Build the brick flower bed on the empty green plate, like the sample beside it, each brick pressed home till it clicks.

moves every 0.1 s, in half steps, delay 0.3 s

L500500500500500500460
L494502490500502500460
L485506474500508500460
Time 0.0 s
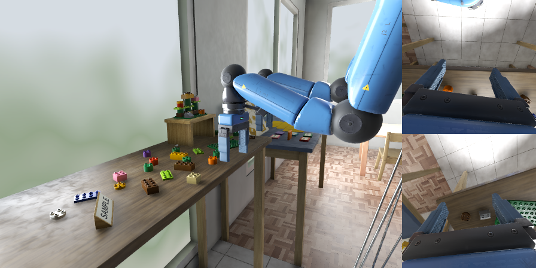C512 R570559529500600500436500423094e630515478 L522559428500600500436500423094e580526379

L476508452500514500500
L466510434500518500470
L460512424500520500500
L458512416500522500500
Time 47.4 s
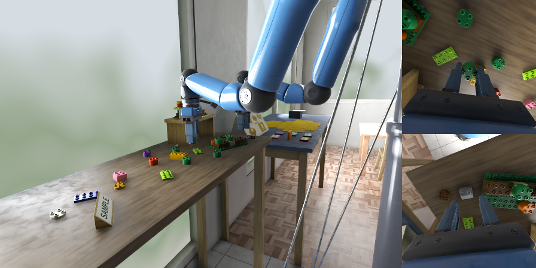C512 R548561535500600500438500422043e608516484 L490558479499600500468500405031e536512415

L569494563502486499500
L562500555500488500500
L546506541500490500500
L529512527502494499500
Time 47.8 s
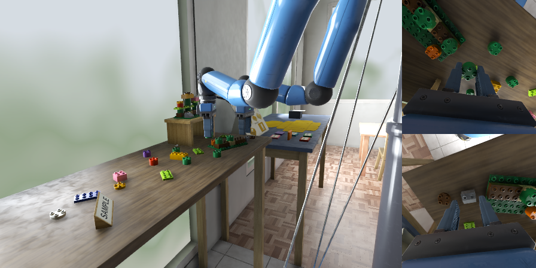C512 R549565535500600500438500421043e609517484 L506557494500600500479500402031e540510422

L512508514
hold
hold
hold
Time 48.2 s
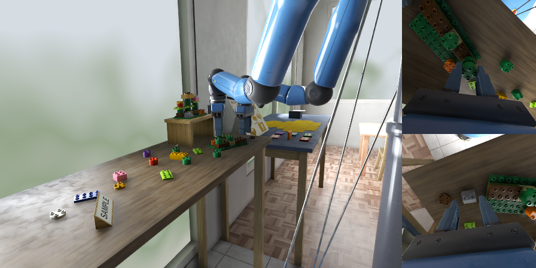C512 R549565535500600500438500421043e609517484 L515558503500600500485500401031e542508428

hold
hold
hold
R500498500
hold
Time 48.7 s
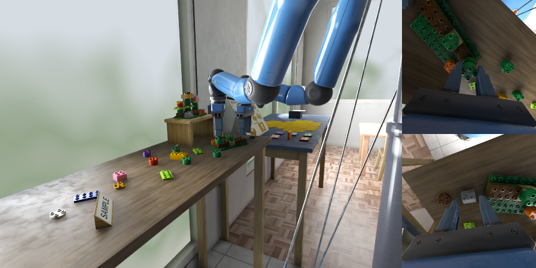C512 R549565535500600500438500421043e609517484 L515558503500600500485500401031e542508428

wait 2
L502504499
L501508497
L499510498
L500510500
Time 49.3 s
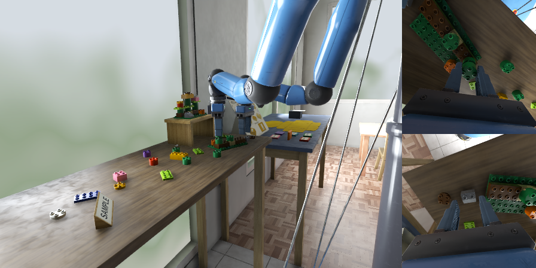C512 R549565535500600500438500421043e609517484 L515558503500600500485500401031e542508428

L502514499
L501522497
hold
L501518497
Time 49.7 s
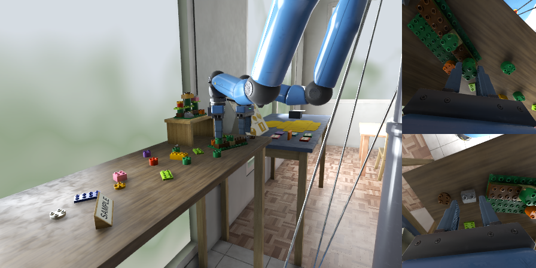C512 R549565535500600500438500421043e609517484 L515560503500600500485500401031e543508428

hold
hold
R500514500 L502508499
R500528500 L500500500
R500530500
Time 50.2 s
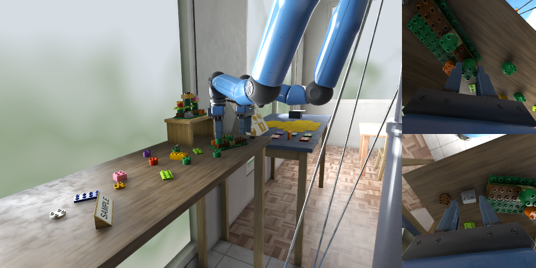C512 R549565535500600500438500421043e609517484 L515561503499600501485501401031e543508427

R502524499 L500498500
R502516499
R502508499
R500502500
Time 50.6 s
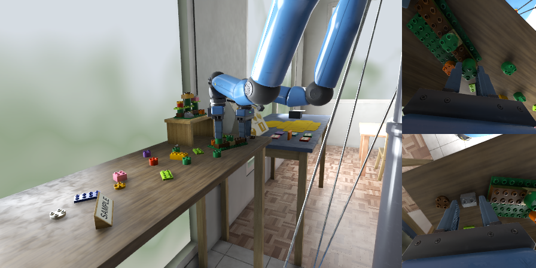C512 R549570535500600500438500421043e610517483 L515561503500600500485500401031e543508427

hold
R500500500500500500460 L501500502500500500519
R500500500500500500460
R500500500500500500460
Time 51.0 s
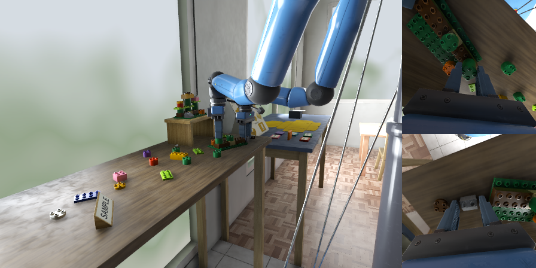C512 R549572535500600500438500421043e610517483 L515561503500600500485500401031e543508428

hold
R500500500500500500465
hold
R500496500 L499496498
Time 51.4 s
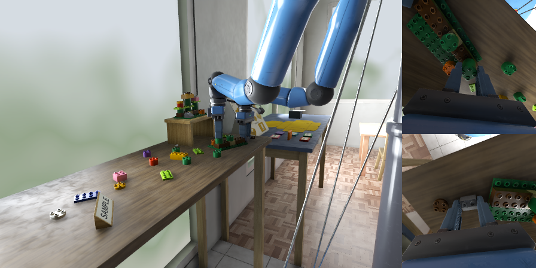C512 R549572535500600500438500421031e610517483 L515561503500600500485500401038e543508428

R500480500 L499476498
R496462497500502500500 L498456496500502500500
R485454494500508500500 L490454482500508500500
R471454493500514500500 L478466464500514500500
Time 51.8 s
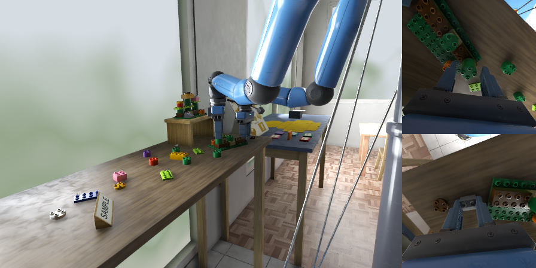C512 R549571535500600500438500421030e610517483 L515560503500600500485500401050e543508428

R457470489500522500500 L464484442500524500500
R449488487500526500500 L452498426500532500500
R452508488500524500500 L447508417497536499500
R460520490500520500500 L446514415498536501500
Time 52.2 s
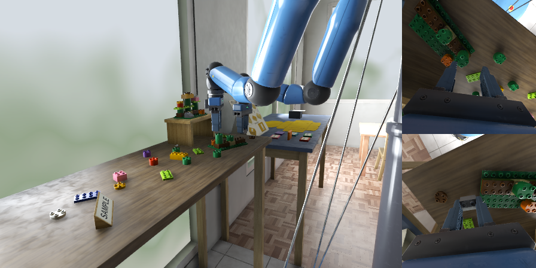C512 R544562534500600500432500427030e607516484 L512551497500600501476501403050e542509426

R476530493500512500500 L446518415500536500500
R489530497500506500500 L446520415500538500500
R497518499 L447518417498538501500
L448518414498538501500
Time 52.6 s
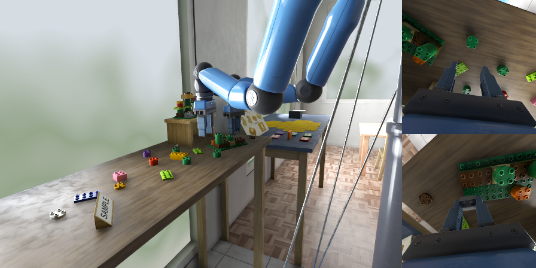C512 R535564531501600500421501439030e601514487 L500554479500600500451500413050e541514414

L446520415498538501500
L445520416498538501500
L446518415500538500500
L447518417501536502500
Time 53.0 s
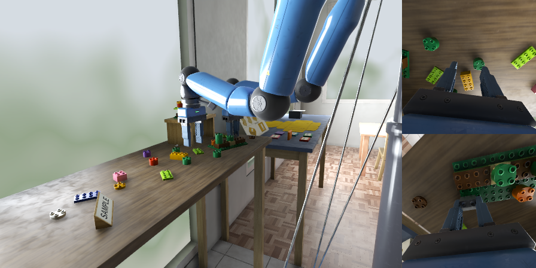C512 R534568531500600500420501441030e600514487 L488558460500600500428501431050e541516404

L449518421499536503500
L455518427498534501500
L464514442498526501500
L474508462498516501500
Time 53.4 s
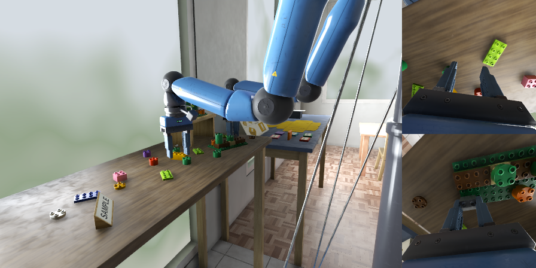C512 R534568531501600500420501441030e600514487 L476562441500600501411501454050e542517397

L488504482498508501500
L497502495
hold
L500498500500500500500
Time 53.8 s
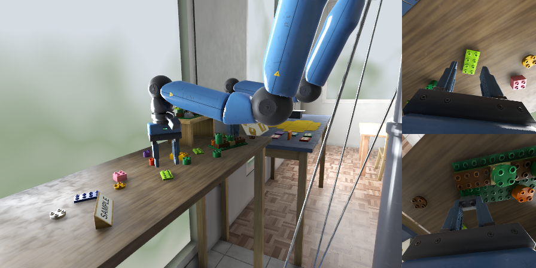C512 R534568531501600500420501441030e600514487 L469565430500600500405500470050e540518395

hold
R500500500
R502504499
R504508500
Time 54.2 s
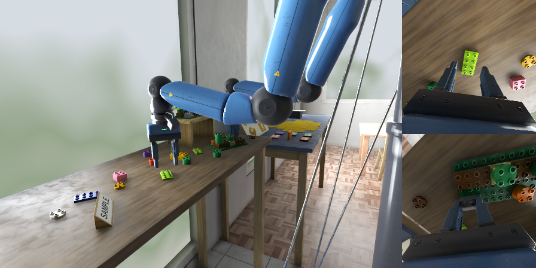C512 R534568531501600500420501441030e600514487 L469565430500600500405500470050e540518395

R504510500
R502512499
R500516500
R502524499
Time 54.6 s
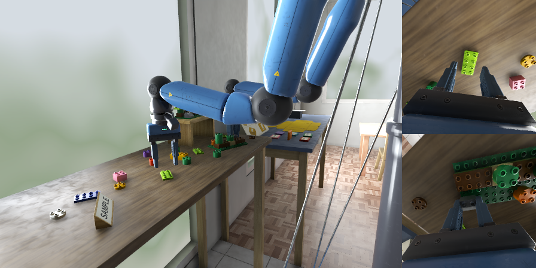C512 R534569531501600500420501441030e600514487 L469565430500600500405500470050e540517395

R502526499500500500500 L499502503
hold
hold
hold
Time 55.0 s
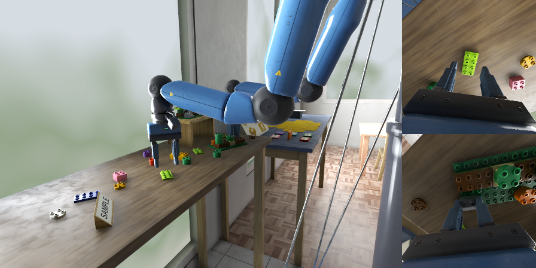C512 R535570531499600501420500441030e600514487 L469565429500600500405500470050e540517395

R500512500
R498500501
R496494502
R496492502
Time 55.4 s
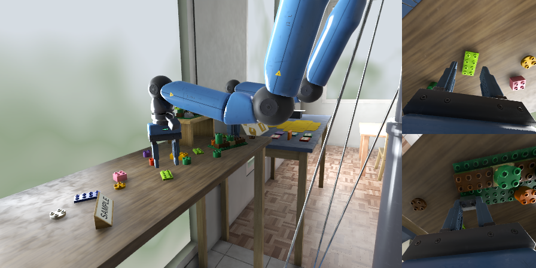C512 R535570531500600501420500441030e601514487 L469565429500600500405500470050e540517395

hold
R503496496
hold
hold
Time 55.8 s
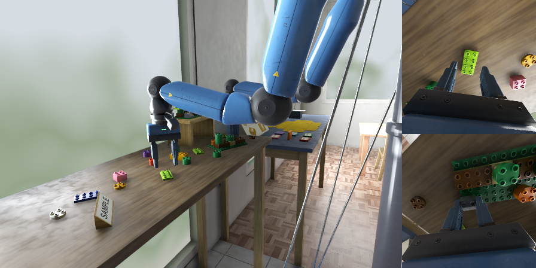C512 R534569532500600500420500440030e600514487 L469565430500600500405500470050e540518395

R500502500
R500506500
R502508499
R502508499
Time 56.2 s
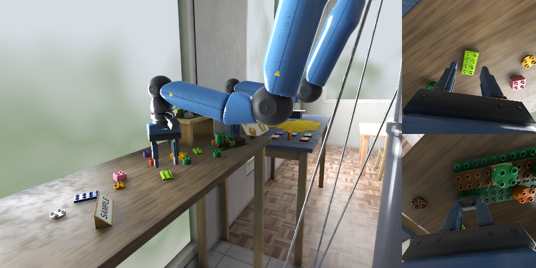C512 R534568531500600500420500440030e600514487 L469565430500600500405500470050e540518395

R502514499
R504520498
R504520498
hold
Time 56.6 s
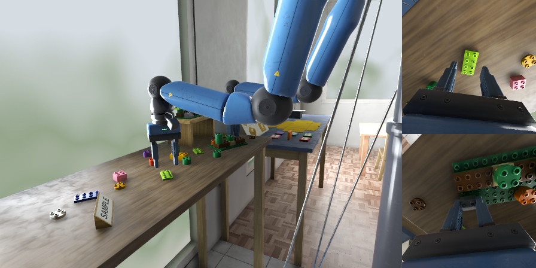C512 R534570531500600500420500441030e601514486 L469565430500600500405500470050e540517395

hold
R502508499 L497516504
R500500500 L496532502
L498534501
L500530500
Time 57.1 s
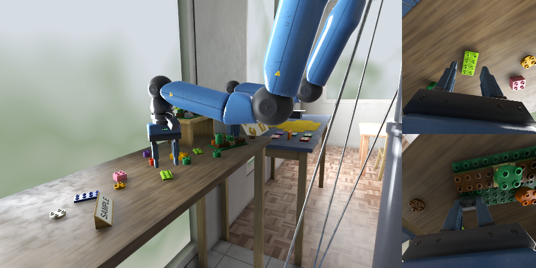C512 R534571531500600501420501441030e600514487 L469565429500600500405500470050e540517395

L500520500
L500510500
hold
hold
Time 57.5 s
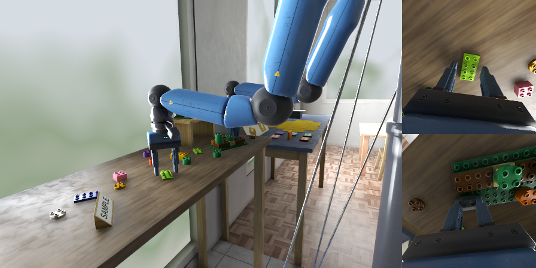C512 R534571531500600500420500440030e601514486 L469572430500600500405500470050e540518395

R500498500500500500520 L500498500500500500460
L500500500500500500460
L500500500500500500460
R500500500 L500500500500500500460
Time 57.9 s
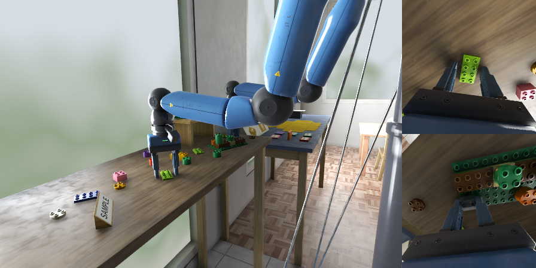C512 R534571531500600500420500440030e601514486 L469573430500600500405500470050e540518395

hold
hold
R500496500 L502494499
R500478504 L503476501
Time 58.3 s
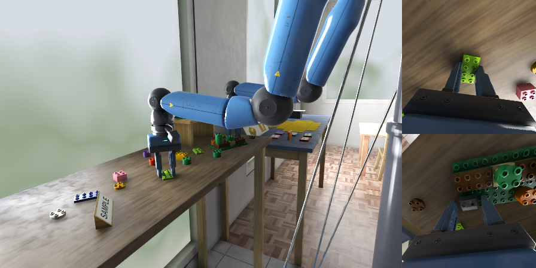C512 R534570531500600500420500440050e600514486 L469574430500600500405500470031e540518395

R498460513500496500500 L506460506500504500500
R493464536500488500500 L514454522500512500500
R486478562500482500500 L526458538500520500500
R482494583500478500500 L535470556500526500500
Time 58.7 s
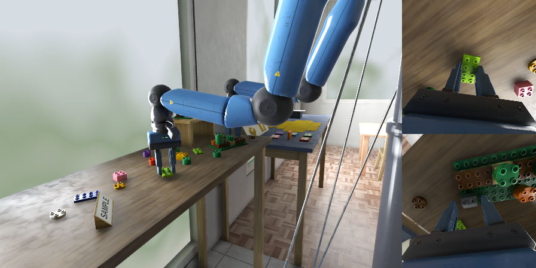C512 R534567532500600500420500440050e600514487 L469570430500600500404500470031e540518395

R480506591500476500500 L543482570500532500500
R484508575500480500500 L546486575500536500500
R489506550500486500500 L547486572501536497500
R495504523 L548486570501534497500
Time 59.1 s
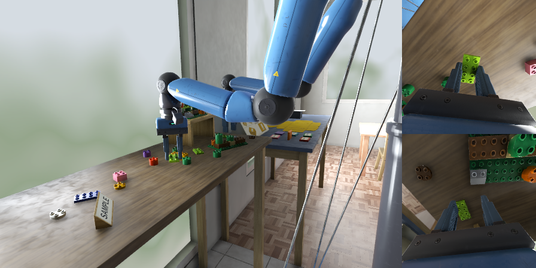C512 R531564547500600500429500429050e594510495 L475562440499600500401499487031e541518396

R498500505503498501500 L548486570502536499500
L549486571500536500500
L550486573500536500500
L547486572502536499500
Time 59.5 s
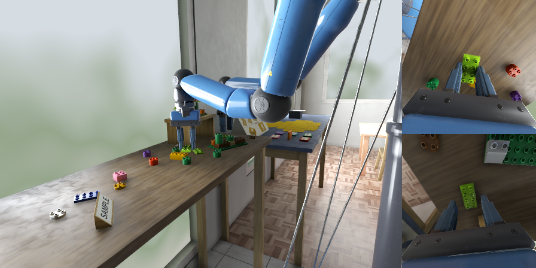C512 R529565556500600499436500423050e588504503 L486559457500600500401500515031e542517401

L545486573502536499500
L548488574500534500500
L548486574500534500500
L547486572502536499500
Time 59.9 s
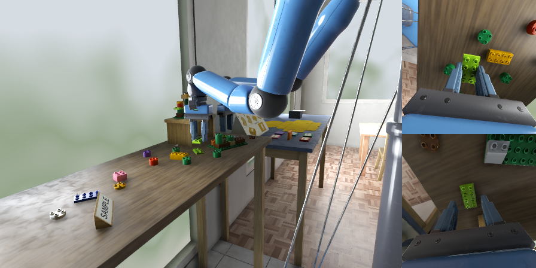C512 R529565556500600500436500423050e588504503 L496556473500600500409500542031e541515408

L548490570502536499500
L547494568500534500500
L541500562500530500500
L531508547502522499500
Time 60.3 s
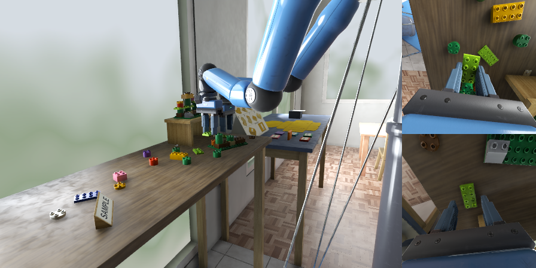C512 R529565556500600500436500423050e588504503 L507553489500600500424500565031e541512418

L520512532502516499500
L509508516
hold
hold
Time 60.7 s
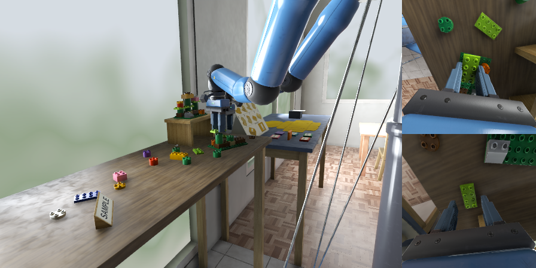C512 R529565556500600500436500423050e588504503 L515554501500600500439500579031e542509427

hold
hold
L500504500
L500508500
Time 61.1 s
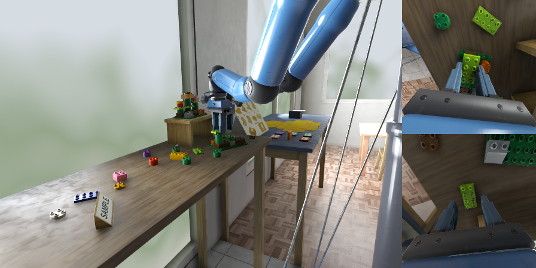C512 R529565556500600500436500423050e588504503 L516555503500600500441500580031e542508428

L500510500
L500510500
L501514497
L501522497
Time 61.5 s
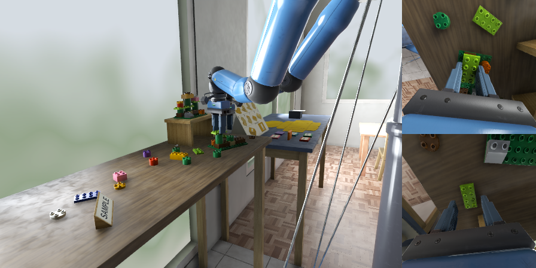C512 R529565556500600500436500423050e588504503 L515556503500600500440500580031e542508428

R500500500
L501516497
hold
hold
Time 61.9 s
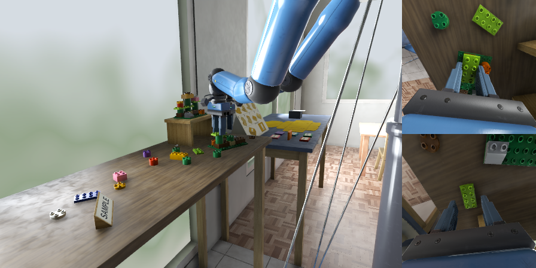C512 R529565556500600501436500423050e588504503 L515558503500600501440499580031e542508428

R498518501 L501508497
R500534500 L500500500
R500536500
R500530500 L500498500
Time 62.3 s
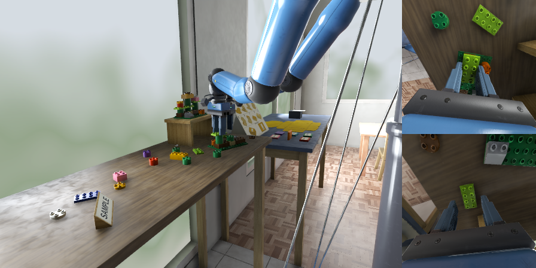C512 R529565556500600501436500423050e588504503 L515558503500600501440499580031e542508428

R500518500
R502508499
hold
hold
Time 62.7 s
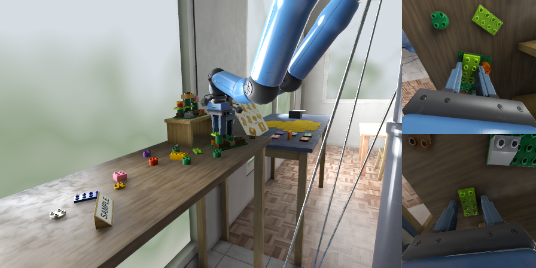C512 R529573556500600500436500423050e588504503 L515558503500600500440500580031e542508428

R500500500500500500460 L500500500500500500519
R500500500500500500460
R500498500500500500460
R500498500500500500460
R500500500500500500467
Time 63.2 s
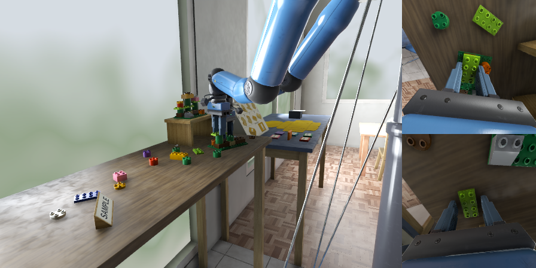C512 R529574556500600500436500423050e588504503 L515558503500600500440500580031e542508428

hold
R500496500 L500496500
R499476498500498500500 L495480498500498500500
R500456496500496500500 L482466496500496500500
